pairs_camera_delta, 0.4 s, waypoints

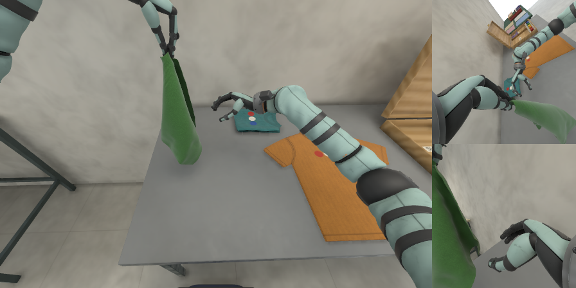R 9 -100 512, -81 55 20, -39 -76 52, 44, tips 13 11 105, 18 68 106, 3 68 105. L -104 -197 340, 0 69 73, -87 36 -35, 0, tips 11 -37 105, 19 -46 106, 3 -41 104. Base. Head 0 35. Camera 507, 0 -69 -72

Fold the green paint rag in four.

R: position x=-15 y=-2 z=+1 rotation rx=-9.6 ry=+1.3 rz=+3.1 grip=+1 thumb thumb_x=+0 thumb_y=+0 thumb_z=+0 index index_x=+0 index_y=+0 index_z=+0 middle middle_x=+0 middle_y=+0 middle_z=+0 | L: position x=+0 y=+0 z=+0 thumb thumb_x=+3 thumb_y=-15 thumb_z=-5 index index_x=-2 index_y=+13 index_z=-5 middle middle_x=+1 middle_y=+2 middle_z=-1 | base forward=+0 left=+0 turn_left=+0.0 | head pan=+0.1 tilt=+0.0
